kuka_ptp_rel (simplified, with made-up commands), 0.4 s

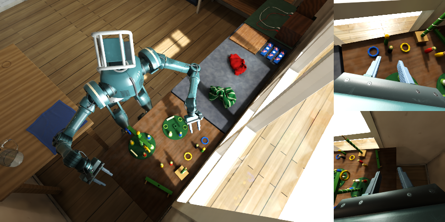R joints 49 70 -7 99 -98 92 -2, 492 -441 327, 63 20 -75, 31 -95 0, 46. L joints 68 45 -67 104 -126 68 35, 580 161 145, 60 -22 -77, -36 -93 -1, 46. Torso joints 339. Base. Camera 735 -303 1322, -30 32 -90, 67 74 4

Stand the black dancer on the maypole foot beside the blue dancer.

L: PTP_REL {A1 -2.36, A2 -6.79, A3 -2.14, A4 -6.42, A5 -9.22, A6 0.18, A7 8.39}
SET_base({forward 0.4, left -0.1, turn_left -0.02})
